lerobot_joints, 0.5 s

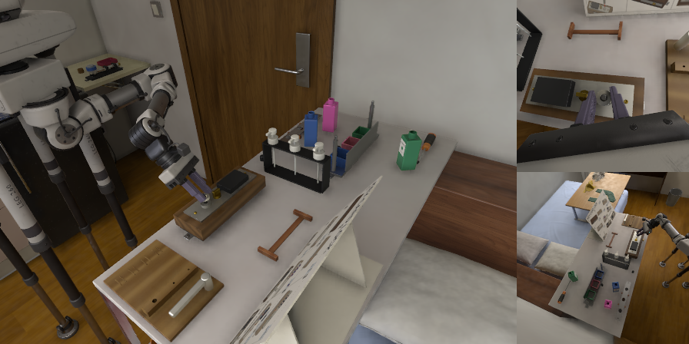R joints -71 96 87 139 121 76 -76, 696 14 91, 62 3 -79, 5 -100 0, 26. Torso joints 617. Base. Camera 1146 -582 679, -34 73 -59, 93 37 -7
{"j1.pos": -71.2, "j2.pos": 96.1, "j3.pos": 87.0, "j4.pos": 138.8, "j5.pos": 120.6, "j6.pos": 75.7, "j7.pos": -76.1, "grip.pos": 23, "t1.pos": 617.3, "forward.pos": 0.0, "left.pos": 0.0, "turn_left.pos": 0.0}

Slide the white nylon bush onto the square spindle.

{"j1.pos": -70.9, "j2.pos": 94.7, "j3.pos": 90.1, "j4.pos": 138.9, "j5.pos": 124.1, "j6.pos": 75.2, "j7.pos": -76.9, "grip.pos": 1, "t1.pos": 617.3, "forward.pos": -0.1, "left.pos": 0.0, "turn_left.pos": 0.0}
